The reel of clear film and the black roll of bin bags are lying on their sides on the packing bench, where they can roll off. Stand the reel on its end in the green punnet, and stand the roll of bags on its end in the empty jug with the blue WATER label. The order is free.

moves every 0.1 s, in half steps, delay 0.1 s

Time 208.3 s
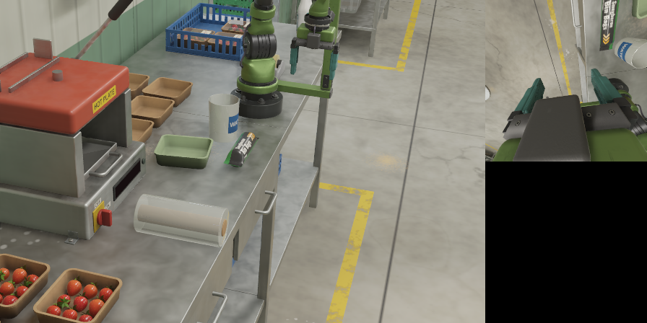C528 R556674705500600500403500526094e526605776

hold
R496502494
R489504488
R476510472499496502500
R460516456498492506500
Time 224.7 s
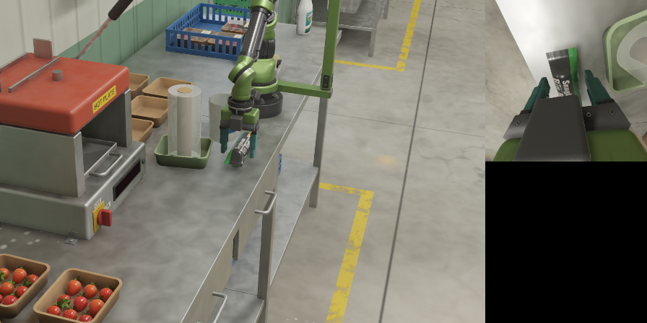C528 R508729690500600500403500526071e526617744

R500514500
hold
R500502500
hold
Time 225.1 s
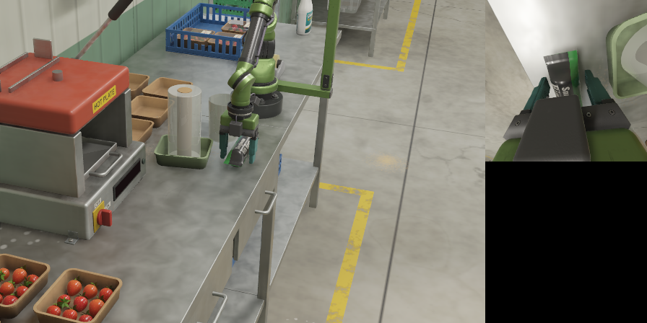C528 R508732690500600500404500526071e526619742

hold
R500500500500498500460
R500500500500498500460
R500500500500500500460
hold
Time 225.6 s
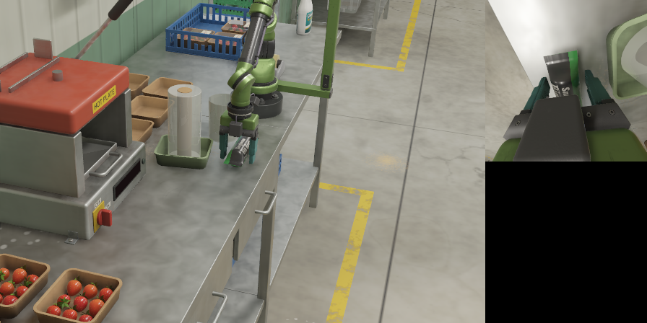C528 R508732690500600500403500526070e525619742

R500500500500500500460
R500500500500500500490
R500498500500500500490
R500488500500500500490
R500474500
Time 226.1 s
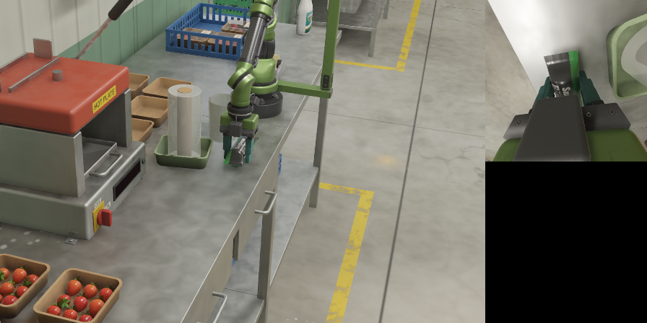C528 R508732690500600500403500526050e525619742

R500450500
R500428500
R501410504
R500402506500502500500
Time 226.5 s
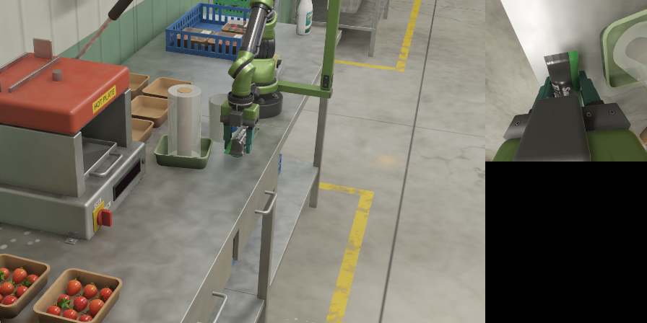C528 R508725690500600500403500526050e525615748

R497412509497506508500
R494430511492512516500
R494446511488518521500
R492454510487522525500
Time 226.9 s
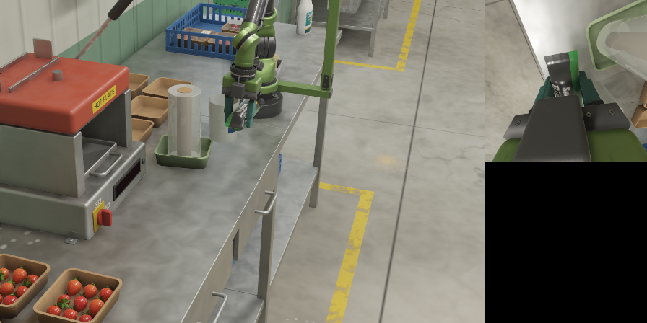C528 R508704692494600497405495530050e525609760

R490456511486522527500
R491458514486522527500
R491458514484522526500
R490458516484522526500
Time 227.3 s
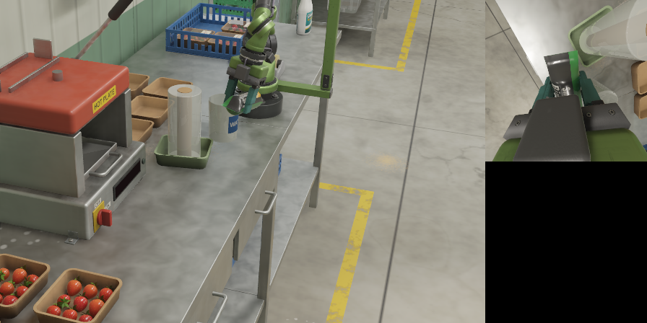C528 R506695695474596488413482546050e525605771

R490458518486522527500
R491458518486522527500
R491458520484522526500
R492460523484522526500
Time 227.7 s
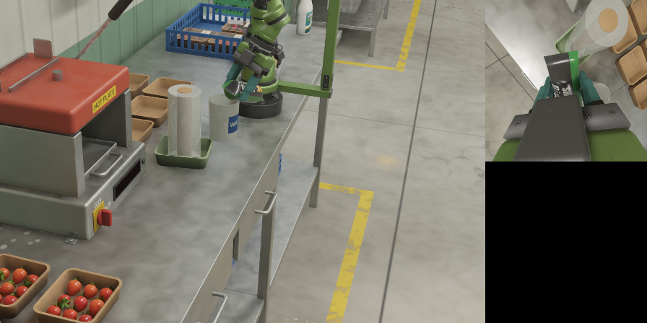C528 R504687698456588484424473560050e523604778

R489460524486522527500
R489460524486524527500
R491462526486524527500
R492462529486522527500
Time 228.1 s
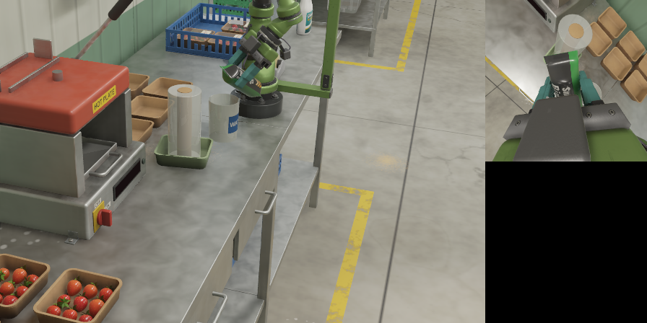C528 R502678703437576483441468574050e522604782

R489462530486522527500
R489464530484522526500
R491466533484522526500
R490466535486522527500
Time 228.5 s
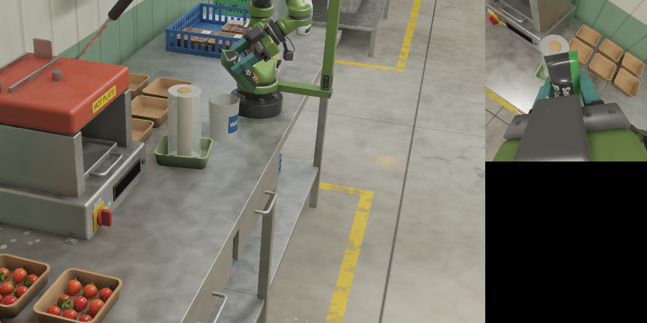C528 R499670710419558488464468587050e522604783

R489468536486522529500
R491470537486522529500
R490472539486522527500
R490476541486522527500
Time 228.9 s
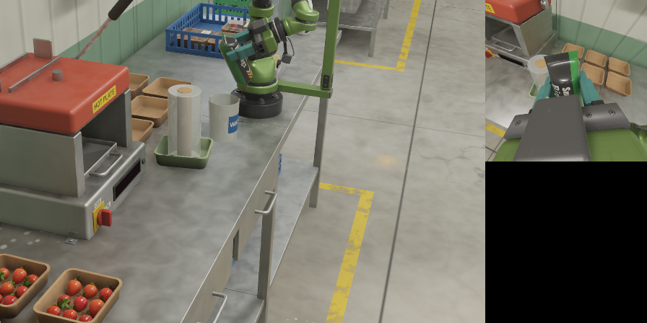C528 R497663717408539496485473595050e523604783

R489484543484522526500
R488492545484522526500
R490506541486522527500
R492516535486522527500
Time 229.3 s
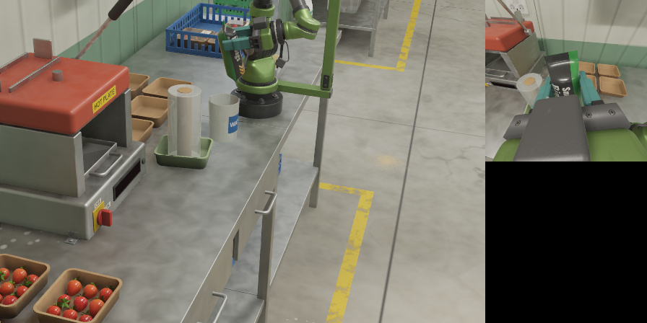C528 R495659725403523506502482598050e524604781

R495524526487522525500
R498526516488520523500
R499522508490514516500
R501514504495508509500
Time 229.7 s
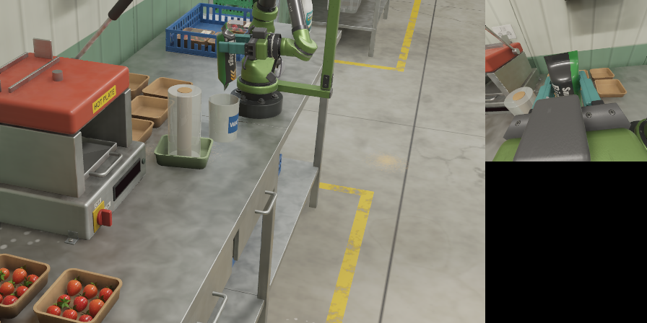C528 R494664732403503522522496597050e532606771

R500506500497504503500
R500502500
hold
hold
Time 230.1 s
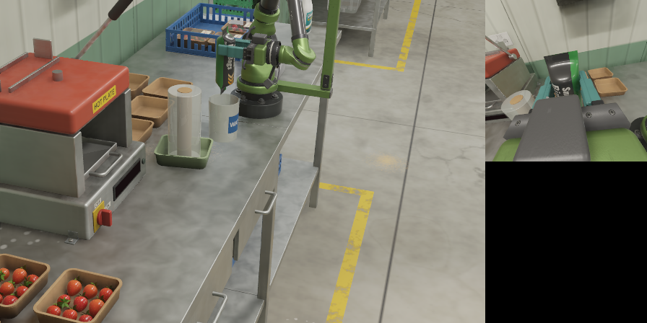C528 R493666733403500526526500597050e534607767

R505506498501500503500
R510516495501500504500
R512536496502500505500
R508556496502500505500
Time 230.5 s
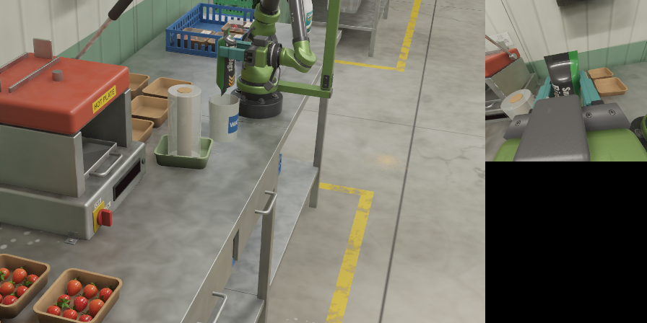C528 R495667732403499526526500597050e536608765

R503568499
R502570501
R500566500
R500562500
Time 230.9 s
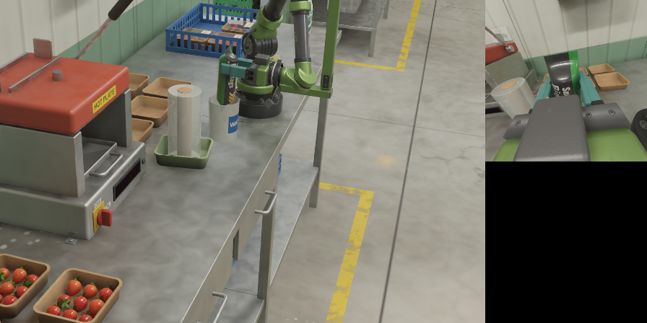C528 R496681732404496526526500597050e541615753

R500556500
R500548500
R500540500
R500534500
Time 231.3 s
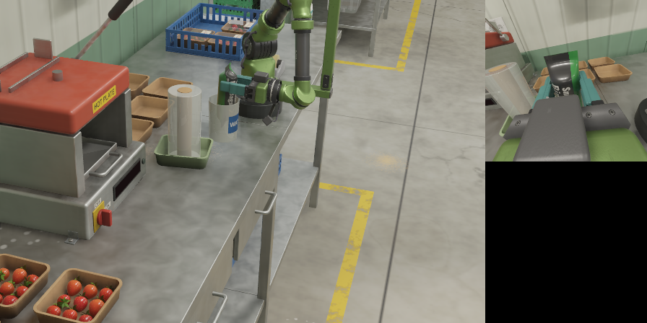C528 R496693732403496526526500597050e544622743

R500526500
R500520500
R500514500
R500508500
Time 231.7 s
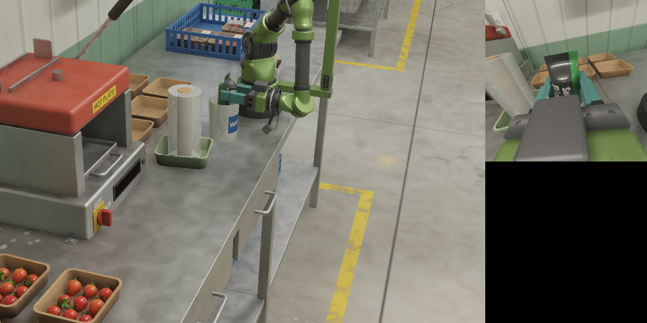C528 R496699732403496526526499597050e545627738

hold
hold
R500502500500500500526
hold
hold
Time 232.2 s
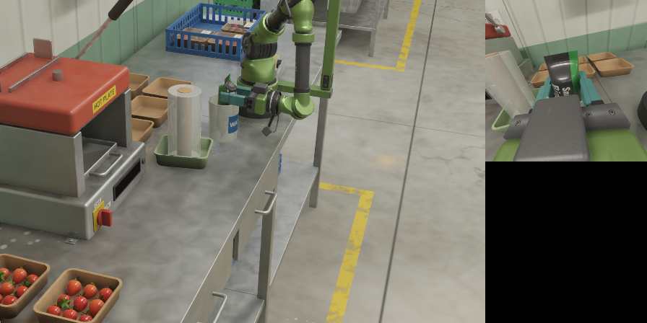C528 R496700732404496526526500597050e545627737

hold
hold
hold
R500498500
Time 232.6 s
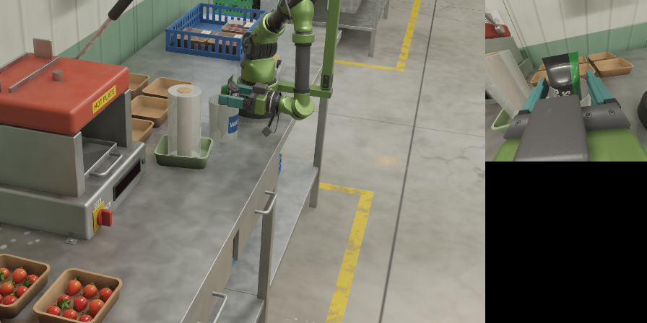C528 R496701732403496526526500597076e545628737

R510494497
R521490495
R542480489
R559472483
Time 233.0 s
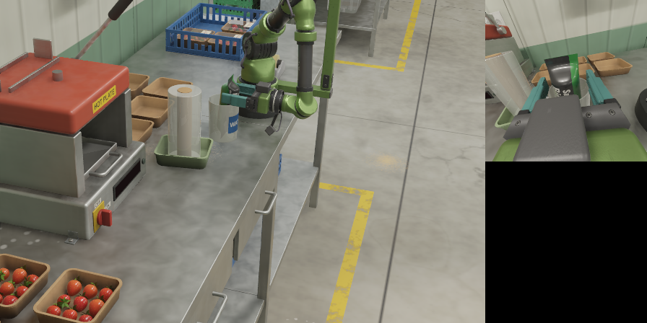C528 R499699731403496526526499597076e546627738

R576464478
R582460478
R575464480
R561470483e519498517
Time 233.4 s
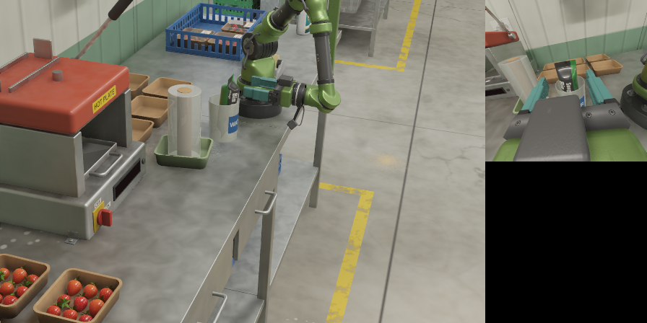C528 R513692727403497526526500597076e553625744

R542480489e506500506
R525488494e502500501
hold
R503498499
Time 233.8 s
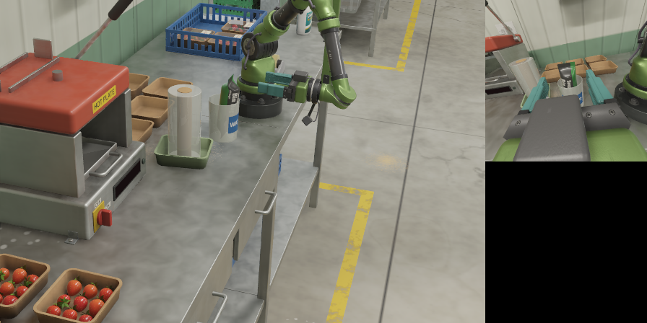C528 R523687725403497526526500597076e556625747

hold
hold
hold
hold
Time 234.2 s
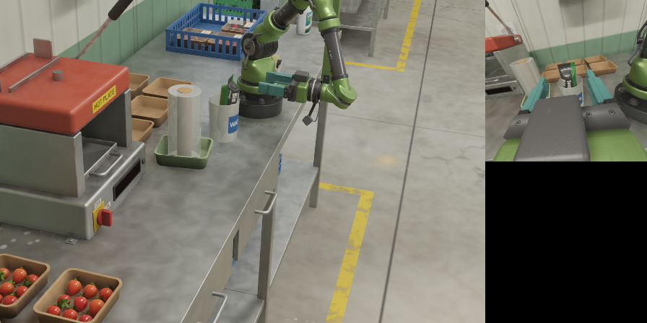C528 R523687725403496526526500597076e556625747

hold
hold
hold
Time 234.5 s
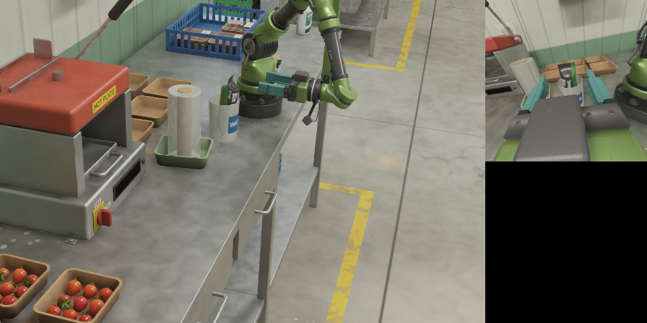C528 R523687725403496526526500597076e556625747

hold
hold
hold
hold
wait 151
done
